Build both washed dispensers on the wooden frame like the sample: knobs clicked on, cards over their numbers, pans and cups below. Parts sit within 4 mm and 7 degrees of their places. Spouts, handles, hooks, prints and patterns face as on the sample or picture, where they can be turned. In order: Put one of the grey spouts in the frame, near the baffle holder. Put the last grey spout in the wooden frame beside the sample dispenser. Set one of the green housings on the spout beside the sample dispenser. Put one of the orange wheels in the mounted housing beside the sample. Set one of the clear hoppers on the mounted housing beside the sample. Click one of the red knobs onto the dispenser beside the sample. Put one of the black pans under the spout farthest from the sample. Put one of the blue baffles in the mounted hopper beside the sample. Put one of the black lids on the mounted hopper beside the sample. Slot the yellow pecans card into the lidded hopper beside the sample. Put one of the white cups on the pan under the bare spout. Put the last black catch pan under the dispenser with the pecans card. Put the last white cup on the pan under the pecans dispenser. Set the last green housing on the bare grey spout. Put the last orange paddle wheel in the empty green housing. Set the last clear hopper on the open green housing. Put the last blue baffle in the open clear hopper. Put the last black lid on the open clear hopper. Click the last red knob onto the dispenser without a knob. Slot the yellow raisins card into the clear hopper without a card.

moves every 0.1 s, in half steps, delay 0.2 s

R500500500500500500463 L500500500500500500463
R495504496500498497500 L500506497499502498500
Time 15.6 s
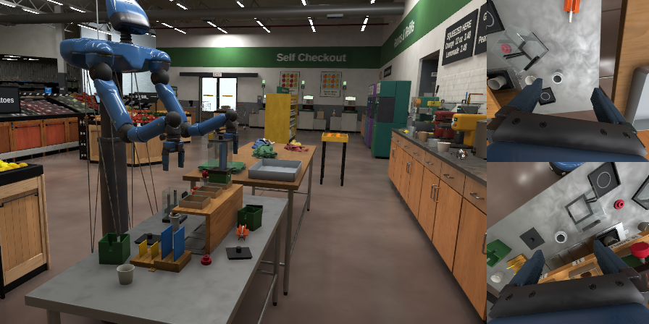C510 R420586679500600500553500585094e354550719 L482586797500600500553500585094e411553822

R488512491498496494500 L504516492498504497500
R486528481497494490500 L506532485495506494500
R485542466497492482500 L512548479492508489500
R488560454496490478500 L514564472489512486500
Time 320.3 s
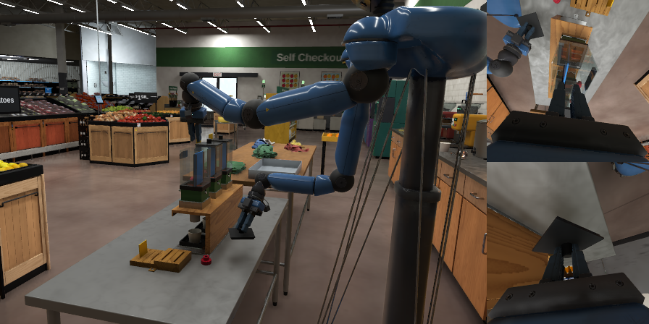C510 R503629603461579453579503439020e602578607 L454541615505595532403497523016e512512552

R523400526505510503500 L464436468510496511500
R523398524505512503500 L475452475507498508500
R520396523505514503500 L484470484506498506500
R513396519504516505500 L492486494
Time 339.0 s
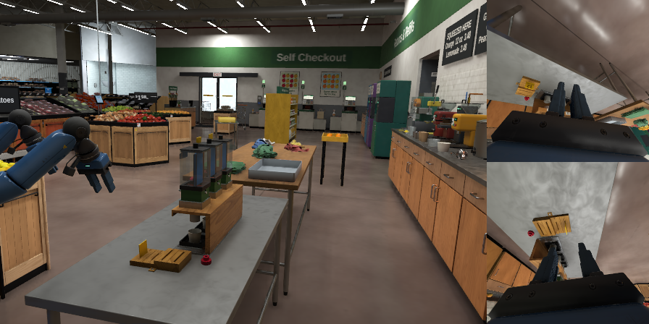C510 R389579546518590540403509523040e324571486 L314579608536590524479483596016e242577561

B507512485
B512520476
B517527468
B522534460
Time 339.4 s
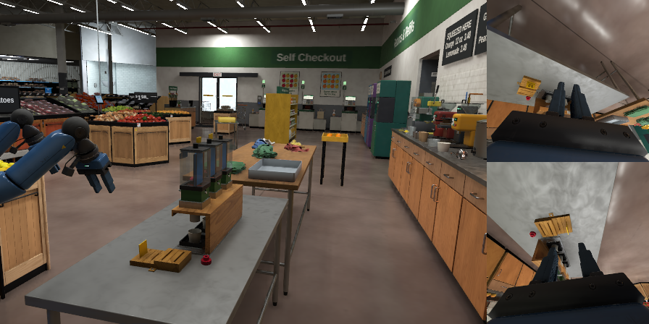C510 R390579545519590540404509526040e323571487 L317578609537590523482482597016e243577564

B526539452
B529544445
B532548440
B534551436
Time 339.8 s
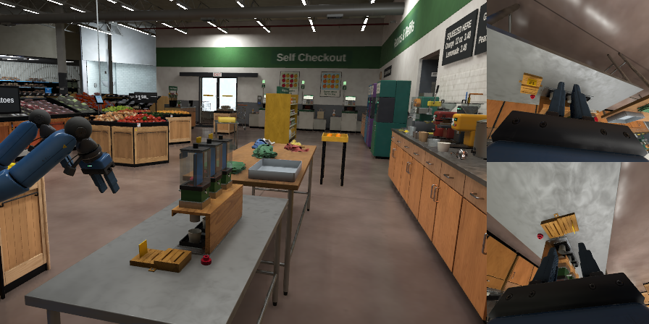C510 R395579545525590536409509540040e320571498 L333578619540590517497483598016e253577587

B537553432
B539555429
B539557428
B539557427
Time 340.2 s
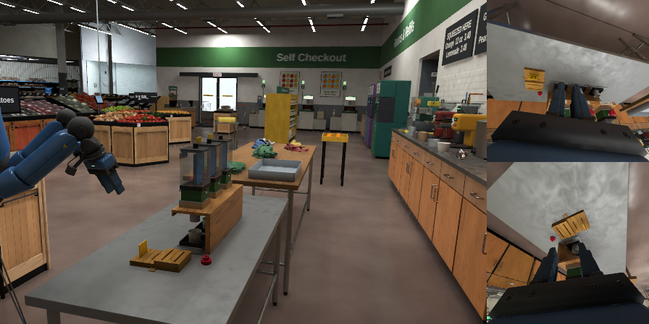C510 R401579542532590530419509558040e318571511 L356578627543590508517483597016e271577612

B539557428
B538555430
B536553433
B534549436
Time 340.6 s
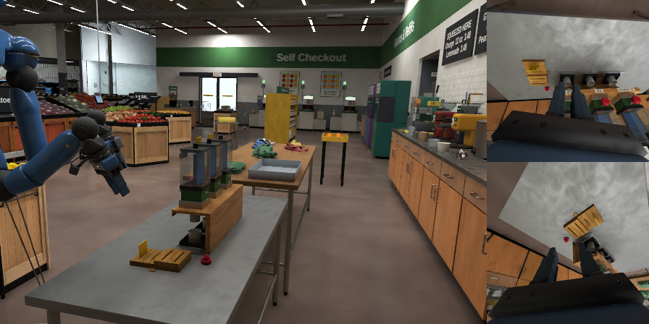C510 R407579538537590524432509573040e319571522 L379578631543590500536483592016e289577629

B531546441
B528542448
B524537455
B519530462
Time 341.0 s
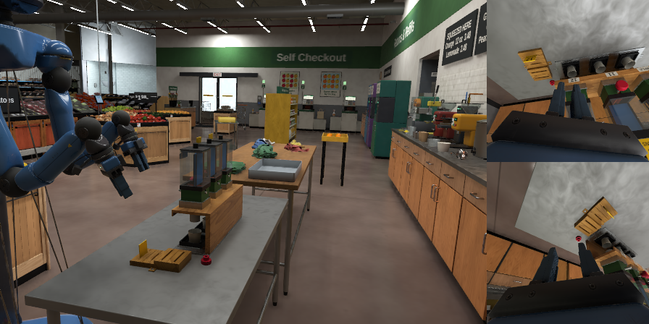C510 R412579533541590516447509584040e322571535 L402579629542590492553483583016e314577645

B515524470
B510517479
B506510487
hold
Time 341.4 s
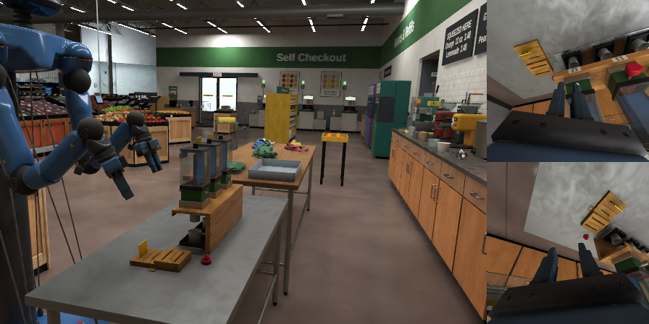C510 R414579530542590511457509590040e326571543 L415579627541590487562483577016e333577654

hold
hold
hold
hold
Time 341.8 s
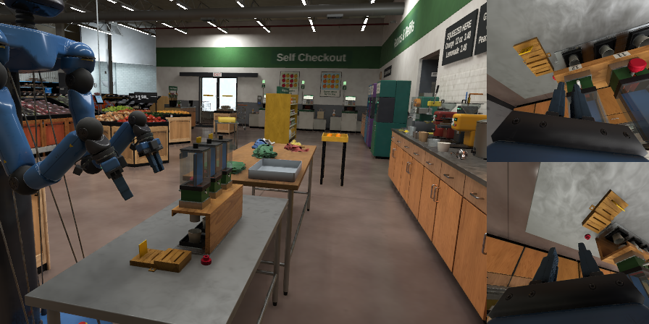C510 R414579529543590511457509590040e326571543 L415578626541590487562483576016e334577654

hold
hold
hold
hold
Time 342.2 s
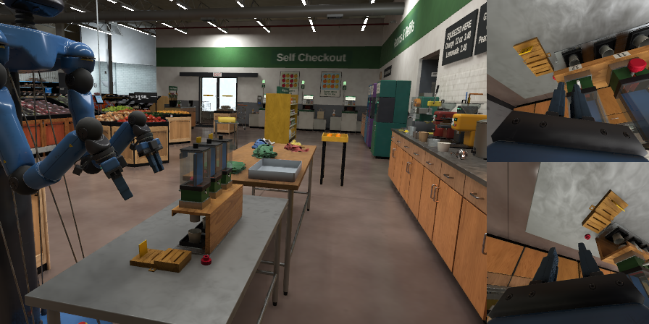C510 R414579529543590511457509590040e326571543 L415579626541590487562483576016e333577654

hold
R500506500e500506500 L500506500e500506500
R500516500e500516500 L500516500e500516500
R500526500e500526500 L500526500e500526500
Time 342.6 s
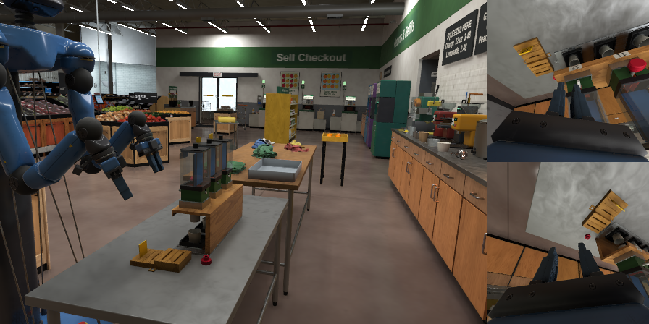C510 R414579529543590511457509590040e326571543 L415579626541590487562483576016e334577654

R500532500e500534500 L500532500e502534499
R500540500e500540500 L500540500e498540501
R500548500e496542501 L500548500e494542502
R500550500e494542502 L500550500e492542503
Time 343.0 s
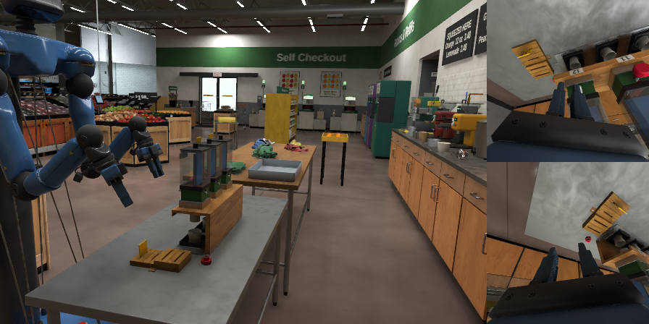C510 R414587529543590511457509590040e326579543 L415586626541590487562483576016e333585654

R498544501e496542501 L500544500e496540501
R498538501e500540500 L500540500e500540500
R500538500e500540500 L500538500e500540500
R502538499e502540499 L500536500e502540499
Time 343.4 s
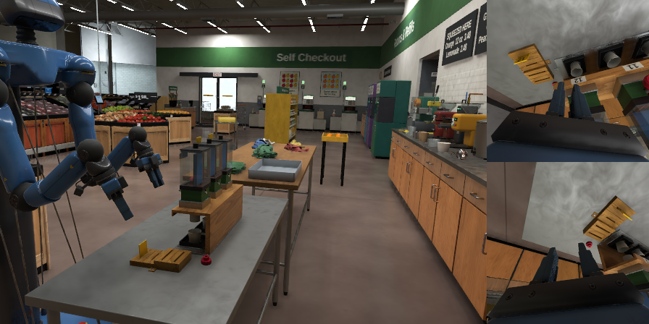C510 R413596529543590511457509590040e325586543 L415596626541590487562483576016e332591654

R500540500e500540500 L500538500e500540500
R500538500e500540500 L500538500e500540500
R500536500e502540499 L498538501e502540499
R500538500e502540499 L498538501e500542500
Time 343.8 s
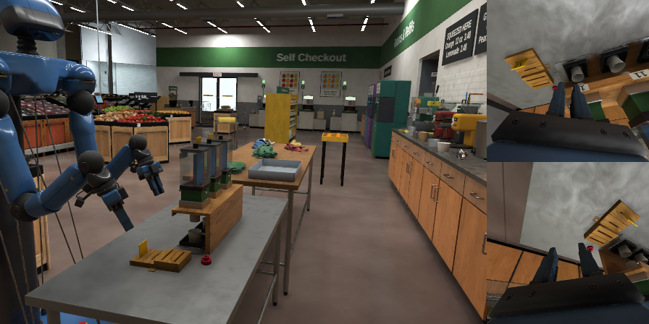C510 R414605529543590511457509590040e325595543 L415604626541590487562483576016e332600654

R498542501e498542501 L500542500e498542501
R498540501e500540500 L500540500e500540500
R500540500e500540500 L500540500e500540500
R500538500e502540499 L500538500e502540499
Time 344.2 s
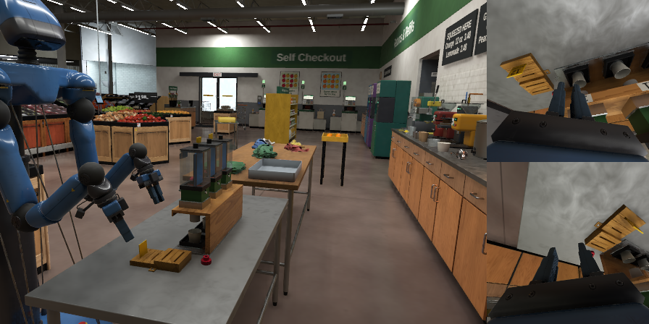C510 R413614529543590511457509590040e325604543 L415613626541590487562483576016e332609654

R500538500e502540499 L500538500e502542499
R500538500e502540499 L500538500e502542499
R500540500e500540500 L500540500e500540500
R500540500e500540500 L500540500e500540500
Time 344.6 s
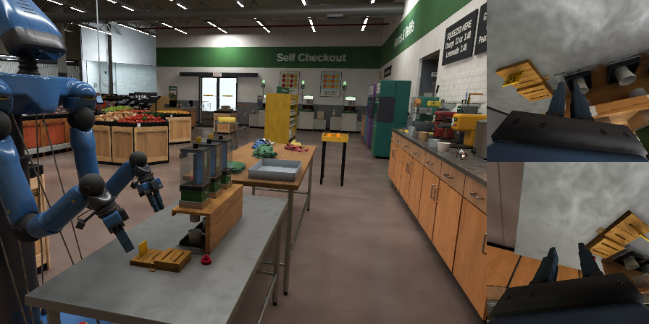C510 R414623529543590511457509590040e325613543 L415622626541590487562483576016e332618654

R500540500e500540500 L500540500e500540500
R500540500e500540500 L500540500e500540500
R500538500e500540500 L500540500e500540500
R498536501e502540499 L498536501e502540499
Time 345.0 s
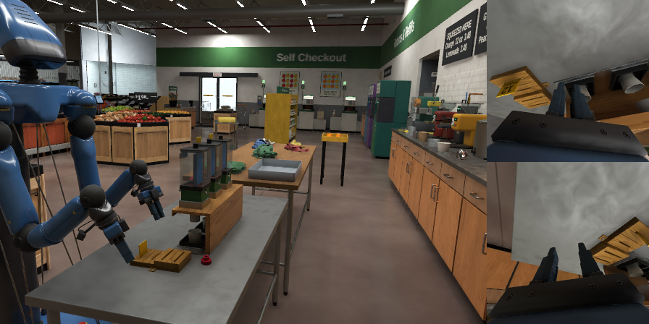C510 R414632529543590511457509590040e325621543 L415631626541590487562483576016e332627654

R498530501e504540499 L498530501e508540497
R500522500e506532498 L500520500e509532497
R500512500e504516499 L500512500e506516498
hold
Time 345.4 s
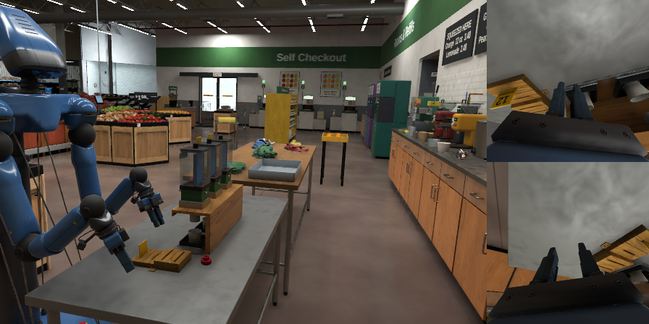C510 R413639529543590511457509590040e325630543 L415639626541590487562483576016e333636654

hold
R510500509
R525498521501502497500
R544496537503504497500
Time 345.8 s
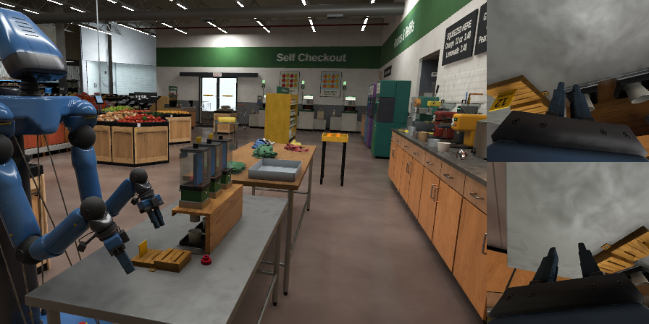C510 R414640529543590511457509590040e326632543 L415639626541590487562483576016e334638654

R557496549505506496500
R567494560507508495500
R572492569506508493500
R576492574506506493500
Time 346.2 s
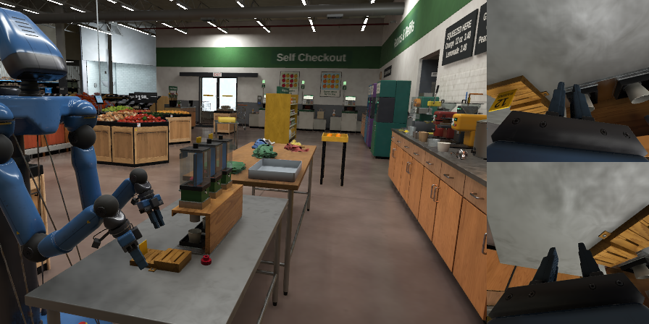C510 R426639540546588512462507592040e333630546 L415640626541590487562483576016e334638654

R576492574506506493500
R575490575506508493500
R573492575506508493500
R573492575508506493500
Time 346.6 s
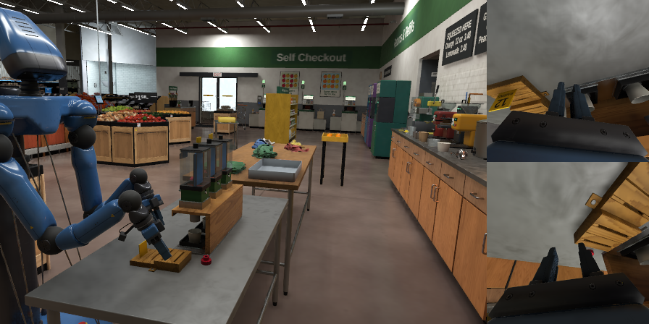C510 R441638554549586513466505594040e340626550 L415640626541590487562483576016e334638654

R572496574508506493500
R567504567507506495500
R557514556505504496500
R541520536
